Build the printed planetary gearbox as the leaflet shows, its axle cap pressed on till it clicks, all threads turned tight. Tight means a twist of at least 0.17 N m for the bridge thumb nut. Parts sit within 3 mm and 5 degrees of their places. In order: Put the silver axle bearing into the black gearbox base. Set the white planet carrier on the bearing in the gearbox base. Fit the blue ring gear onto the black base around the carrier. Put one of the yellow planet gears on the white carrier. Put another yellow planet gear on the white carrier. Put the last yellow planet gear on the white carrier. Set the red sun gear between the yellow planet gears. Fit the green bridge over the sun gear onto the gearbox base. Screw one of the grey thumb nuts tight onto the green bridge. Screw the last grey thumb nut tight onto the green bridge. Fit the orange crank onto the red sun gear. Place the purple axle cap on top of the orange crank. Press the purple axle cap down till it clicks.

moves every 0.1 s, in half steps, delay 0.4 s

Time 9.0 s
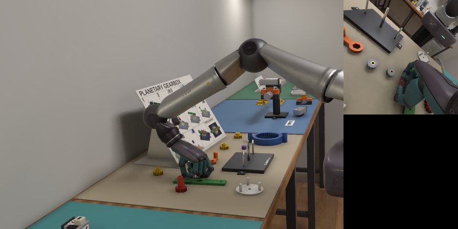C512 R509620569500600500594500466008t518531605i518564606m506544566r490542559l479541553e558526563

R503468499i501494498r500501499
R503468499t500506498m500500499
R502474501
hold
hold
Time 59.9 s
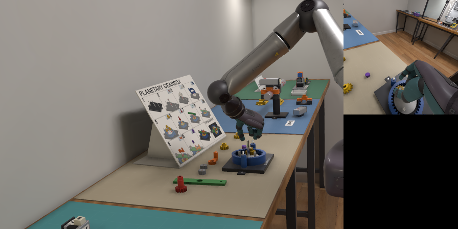C512 R556595605494589544599499514015t515527625i515568626m507544573r490540565l479539559e603500573

R449520631497478501500
R451530627499480502500
R458536606500482500500
R469540578
R481534546502492501500
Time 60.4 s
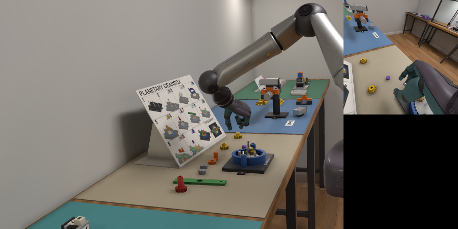C512 R546593627490591541597500525014t515527625i515567626m507544574r490540566l479539559e601507578

R490522522
hold
hold
R501500498500500500500
hold
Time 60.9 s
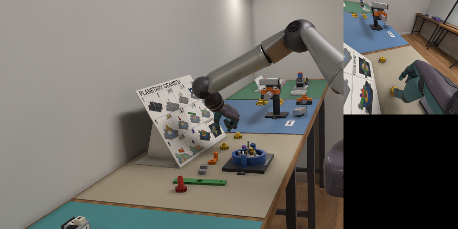C512 R540600643486591540594500533014t515527625i515567626m507544574r490540566l479539559e596516582

Rt500498500i500502500
R501504498
R503512499i500501500
R503528499
R503540499
R501550498
R501550498
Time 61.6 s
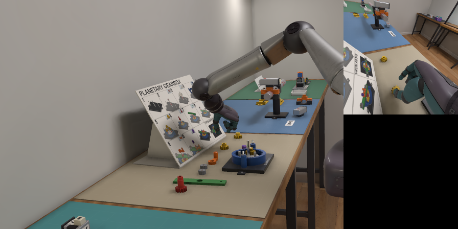C512 R540601643486591540594500533016t515525625i515569626m507544574r490540566l479539559e596517583

R501542498
R501530498
R501518498
hold
hold
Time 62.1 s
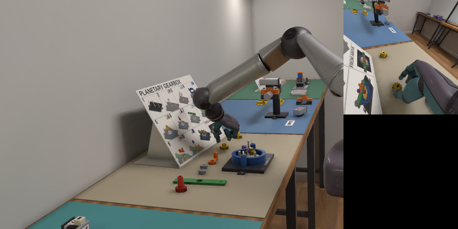C512 R540610643486591540594500533016t515525625i515569626m507544574r490540566l479539559e594522584

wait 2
Rt500506500i500494500
hold
Rt500506500i501493500
Rt500505500i501493500
Rt500505500i501494500
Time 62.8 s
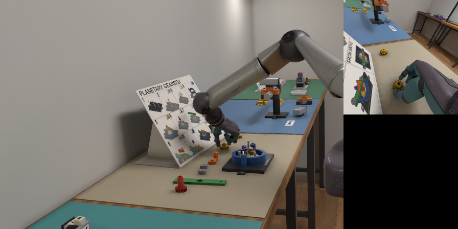C512 R540612643486591540594500533016t515525625i515568626m507544574r490540566l479539559e593523585

Rt500503499i500496499
Rt500507497i501493497m500500498r500500498l500501499
Rt500509496i501491496m500500497r500500497l500500497
R503496499t501509497m500500497
R503490499t501510498i501490498m500500497r500500497l501500497
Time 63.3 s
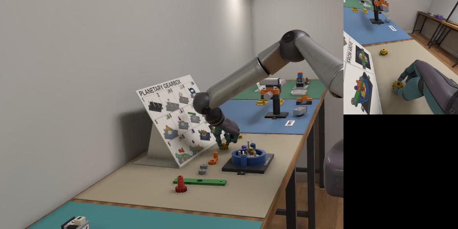C512 R540612643486591540594500533006t515531625i516561627m507544574r490540566l479539559e593523585

R503480499m500500497r500500497
R501470498m500500497r500500497l501501498
R501462498i502490497m500500497r500500497l500500498
R501456498e511484496
R501462498m500500497r500501497l500500498
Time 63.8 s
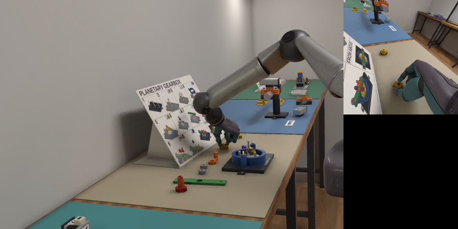C512 R540612643486591540594500533006t515532624i515560626m507544570r490540562l479539556e594522585

R501474498
Ri501491497m500500497l500501498
Rr499501498
hold
hold
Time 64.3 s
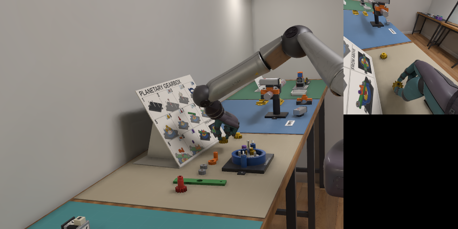C512 R540605643486591540594500533006t515531625i516560626m507544566r490541558l479540553e596519584

R503482488500504500500t502510497m500501499r500502499l500501500
R504466471500510500500
R508448438502522501500
R512442406502536501500
R514438383503550499500
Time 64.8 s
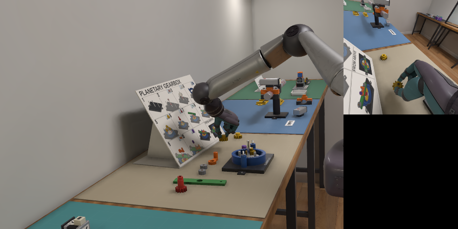C512 R540604643486591540594500533006t515532625i516560626m507544563r490542556l479541551e596519584

R515442371503560499500
R516448364501568498500e462460458
R516456364501570498500e453450444
R516468369501566498500e447446434
R514486377501560498500e457460445
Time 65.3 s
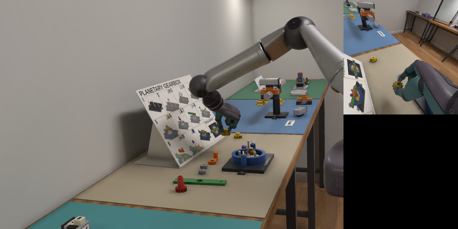C512 R542594629494590543599500513006t516532624i516560626m507545563r490543556l478541551e594511579

R513514394501548498500
R513540414501538498500
R509558441501524498500
R505562465
R503544484500506500500
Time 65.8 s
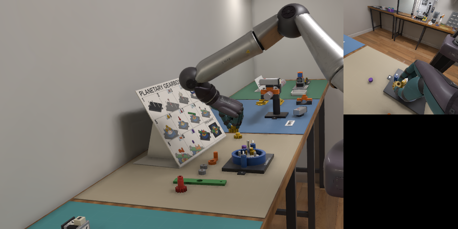C512 R546587603514589543595500469006t516532624i516560626m507545563r490543556l478541551e586502568

hold
hold
hold
R503500499
hold
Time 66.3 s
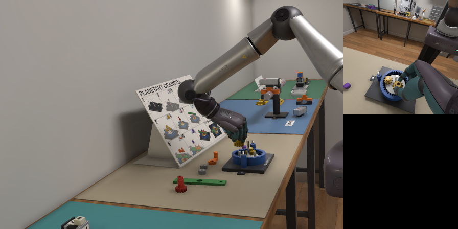C512 R547597593521589541590499456006t516532624i516560626m507545563r490543556l478541551e583506569

R503502499
R500504500498498499500
R500508500498496499500
R500514500
R501518498
R501522498
R501522498
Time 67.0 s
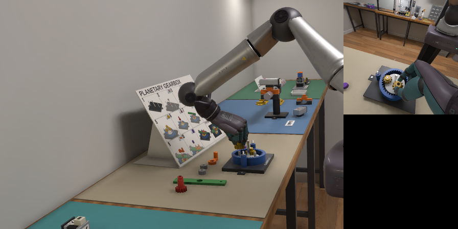C512 R547598593521589540590499457006t516532624i516560626m507545563r490543556l478541551e582507570

R503522499
R503520499
R503520499
R503516499
R503512499
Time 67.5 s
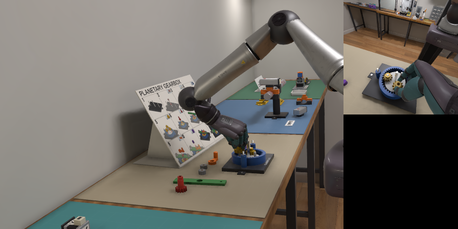C512 R547602593520589540591498458006t516532624i516560626m507545563r490543556l478541551e581509571

hold
R502506501t499509498
hold
hold
hold
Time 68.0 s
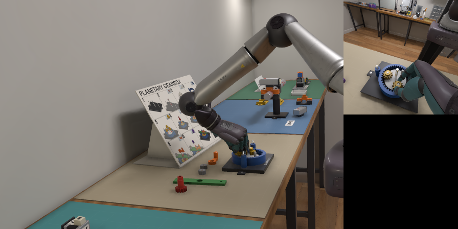C512 R547605593520589540591498458006t516532624i516560626m507545563r490543556l478541551e580510571

Rt500504499i501494498
Rt500499500i500499500
Rt500497500i500502500
Rt500495500i500504500
Rt499492500i499507499m500500502r500499502l500499502
Rt498491501m500497504r500496504l501497503
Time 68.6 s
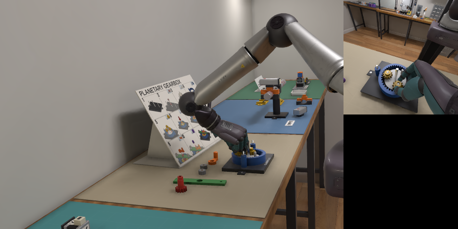C512 R547605593520589540591499458006t517532624i516562626m507545563r490543556l478541551e580510571

Rt497491501i500503499m500499505r500499505l501498505
Rt496490501i500499500m499498508r500499503l500499503
R503492499t496490501m499500506r500501506l500500502
R503474499t496490501m500500502l500500502
R504446502t496491502m500500502r500501506
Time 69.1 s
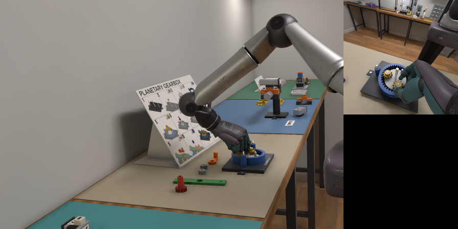C512 R547606593520589540591499458011t518530623i515569625m507543566r490540559l479539554e580511571

R505418504t499501501m500500502r500500505l501500502
R509410524498494505500t501506500r500499502l501500502
R513422554494488517500t502507500m500501502r500499500
R521446589492478532500l500500501
R526474617491470544500t501502500r500500499
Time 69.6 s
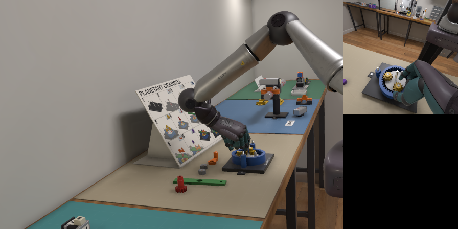C512 R547599593520589540591498458020t513520625i515567626m506543572r490541567l478539558e582507570

R530494637494462548500
R530506647498458539500e591500528
R529510654505458522500
R525512657512458503500
R523514658516460490500
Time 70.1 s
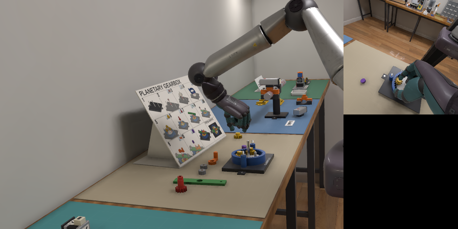C512 R549589610496593536594516471014t515527625i515567626m506543574r490540567l479539559e598499570

R521514657517462481500
R521514657516466474500
R519514656516468470500
R519518651511472470500
R518522644508474473500
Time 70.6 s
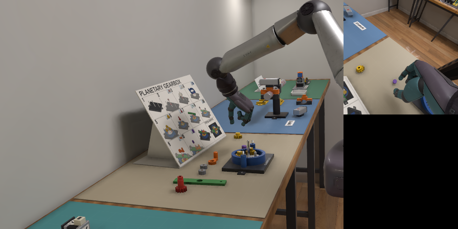C512 R554592642481591537598521500014t515527625i515567626m506543574r490540567l479539559e604505577

R517528622504478482500
R512536589503484488500
R507534552
R503524523
hold
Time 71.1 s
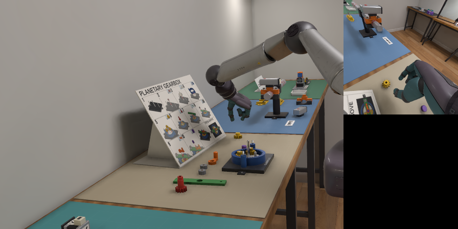C512 R558596672489591540598503520014t515527625i515567626m506543574r490540567l479539559e596521585

hold
hold
hold
hold
hold
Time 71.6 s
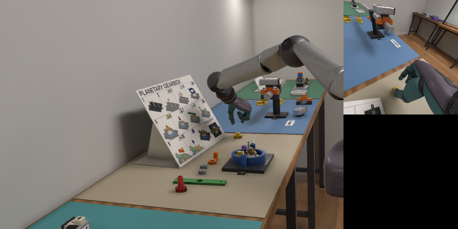C512 R558600679490591541597500524014t515527625i515567626m506543574r490540567l479539559e594527587

hold
R500496496
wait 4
R501506498t500498500i500502500
R501514498
R501528498500498500500i500501500
R499540497502498501500
R499548497
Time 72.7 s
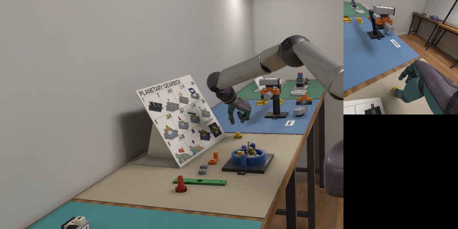C512 R558600679490591541597500524014t515526625i515568626m506543574r490540567l479539559e594527587

R499550497
R499542497
R501530498
R501518498
hold
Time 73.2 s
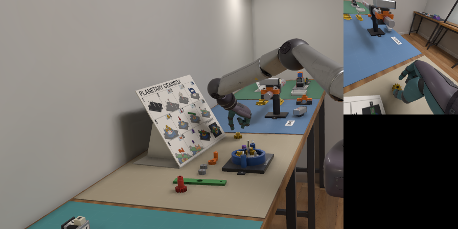C512 R558608679489591541597500525016t515525625i515569626m506544574r490540567l479539559e593531588

hold
hold
Rt500507500i500494500
hold
Rt500507500i500494500
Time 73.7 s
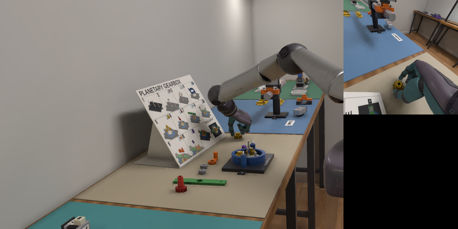C512 R558612679489591541597500525016t515525625i515569626m506544574r490540567l479539559e593533588

Rt500506500i500494500
Rt500506500i501494500
Rt500503499i501496499
Rt500507497i501492497m500500498r500500498l500500499
Rt501510496i502490496m500500497r500500497l501500497
Rt501509497i501492497m500500497r500500497
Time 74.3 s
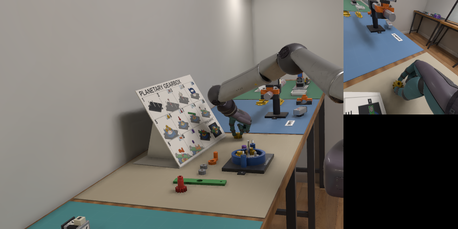C512 R558612679489591541597500525006t515532626i515562627m506544574r490540567l479539559e593533588

R502492496t501506498i501494498m500500497r500500497l501501497
R502484496t501505499m500500497r500500497
R501474498m500500497l500501499
R501464498i500495499r500501498
R501458498
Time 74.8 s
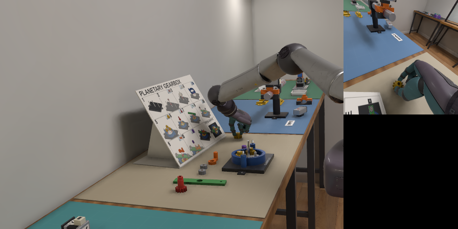C512 R558612679489591541597500525005t515533624i516562626m507544571r490540563l479539556e593533588

R501456498
R501468498
R501480498
hold
hold
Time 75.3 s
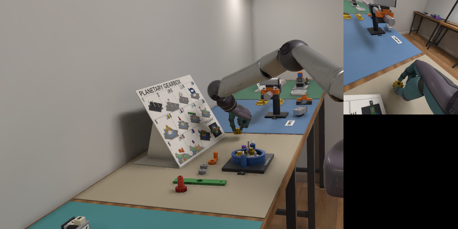C512 R558606679489591541597500525005t515532625i515562626m507544568r490541560l479540555e594530587

hold
R502480486500498500500
R502462468
R502446433500494500500
R504442399500490500500
R504444370501486498500
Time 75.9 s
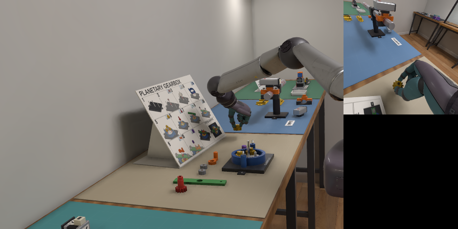C512 R558604679489591541597500525005t515532625i515562626m507544568r490541560l479540555e594528587

R505448355501484498500
R504452346501484498500t501506498i501493498m500500499l500500499
R505454344501482498500t501507498i501492498r499501499
R505454344501482498500t501508498m500500498r499501498l500501498
R505452344501480498500t501509498i501491497m500500497
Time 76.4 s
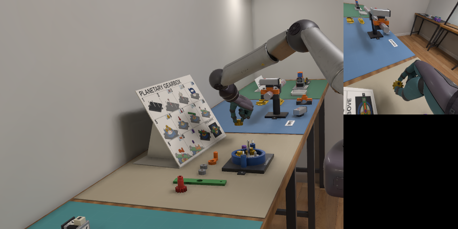C512 R558594663487590541595500531005t515532625i515562626m507544568r490541560l479540555e602509579

R505452344500480500500r500501498l500501498
R503454343500480500500m500501497r500501498
R504454346500480500500r500501498l500501498
R504456346501482498500e526436395
R504462350501484498500
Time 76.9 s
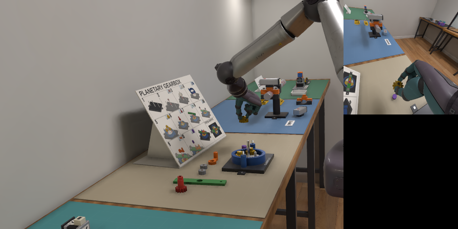C512 R559585632483590540591498542005t515532625i515561626m507544566r490542559l478541553e609489562

R504474357499486497500
R503506383498488499500
R501540415
R500584452
R501610478t501508498i501492498
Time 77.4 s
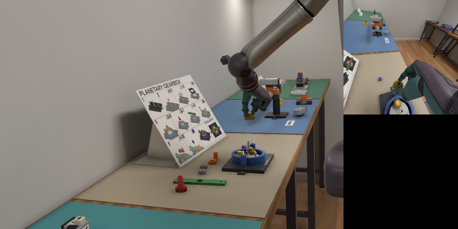C512 R559576602478589539584498554005t515533625i515561625m507545563r490543556l478542551e614476541

R501612492t501505499i501495499m500500501r500500501l501499501
R502592496m500499502r500499502l501499502
R501556498m500499503r500499503l501499503
Rm500499503
hold
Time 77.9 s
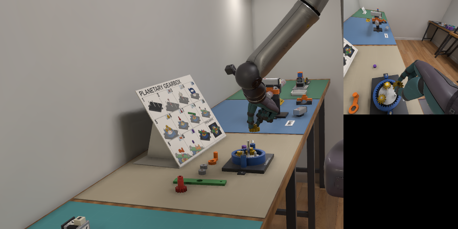C512 R560588588477590537582498557006t515533625i515561626m507545563r490543556l478542551e608480548

hold
hold
hold
hold
R504500502
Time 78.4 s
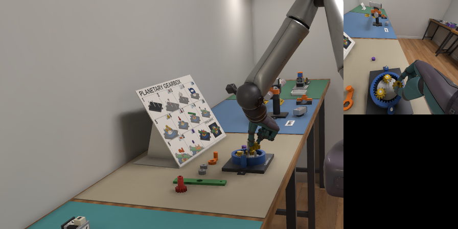C512 R560598588477590537582498557005t515532625i516562626m507544567r490542560l479541554e604484554

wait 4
R502502501500504500500e498508510
R500506500500506500500e493512516
R500512500500506500500e489516519
R500516500
R503520499
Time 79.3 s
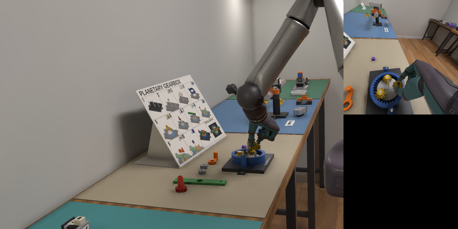C512 R560598588477590537582498557005t515532625i516562626m507544567r490542560l479541554e604484554

R503522499
R503522499
R501522498
R501522498
R503520499
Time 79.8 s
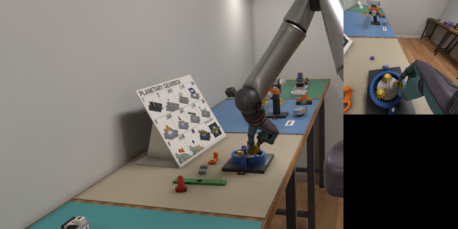C512 R560601588478590538584498555005t515532625i516562626m507544567r490542560l479541554e601487558

R503514499
hold
hold
hold
Rt501504499i500496499m500500501r500500501
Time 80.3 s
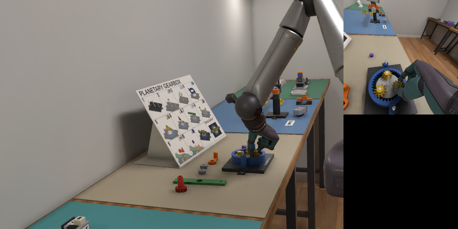C512 R560606588478590538584498555005t515532625i516562626m507544567r490542560l479541554e599490561

Rt500501500i500499500r500500501
Rt500499500i500501500m500500499r500500499
Rt500497500i500503500m500500499r500500499
Rt500495500i500505500
Rt500495500m500500502r500500502l500500502
Rm499501504r500500503
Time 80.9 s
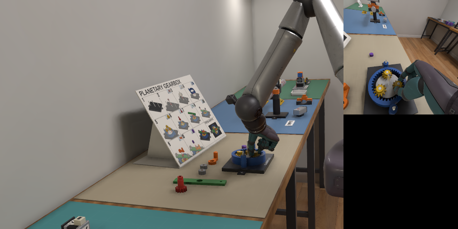C512 R560606588478590538584498555006t516532625i515562626m507544568r490542560l479541554e599490561

Rt500499499i500500499l500500503
Rm500501503r500500502
Rm500500502r500500502l500500502
R501496498i499500500m500500502
R499480497m500500502r500499502l500499501
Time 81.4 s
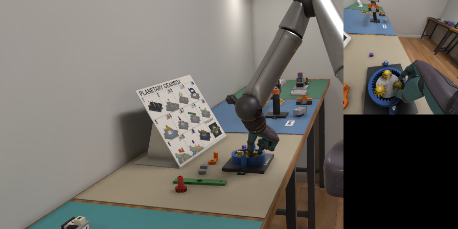C512 R560606588478590538584498555015t515526625i516568626m506544569r490542562l478541556e599490561

R493458492
R475432482497498501500
R454420466493494501500m500499501r500499501l501499501
R425424448488490503500e512472459
R402440431482484505500e497488479
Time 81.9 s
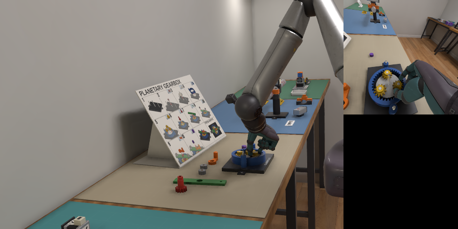C512 R559604588478590538584498555014t515527624i515567625m506544573r490541565l478540559e600488559

R383462420480480506500
R375480412481478507500
R370494408486478507500
R368504405490478507500
R368510405500478504500
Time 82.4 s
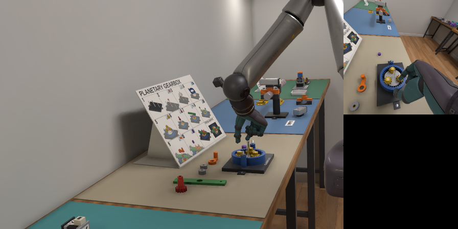C512 R544590577473592528579504561014t515527624i515567625m507543574r490540566l479539559e601483552

R368514405508480501500
R373520407518484499500
R381524413521488497500
R405530428519492498500
R433530450512496497500
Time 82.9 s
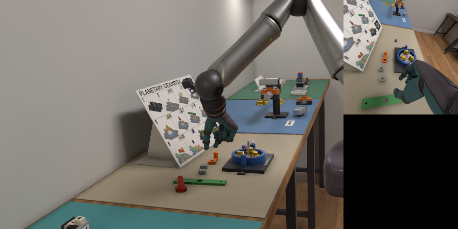C512 R517591558467592519569509572014t515527624i515567625m507543574r490540566l479539560e583491553

R464524473507498499500
hold
hold
hold
R503498499
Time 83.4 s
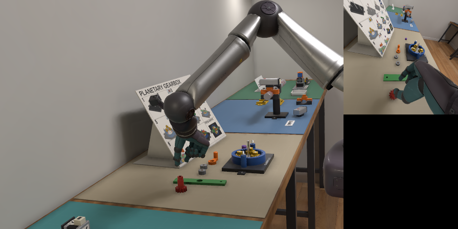C512 R498596545468591528565500576014t515527624i515567625m507543574r490540566l479539559e561503546

hold
R503502499t500498500i500502500
R502508501
R502520501
R502534501497500501500e486524511
R502546501
R502552501
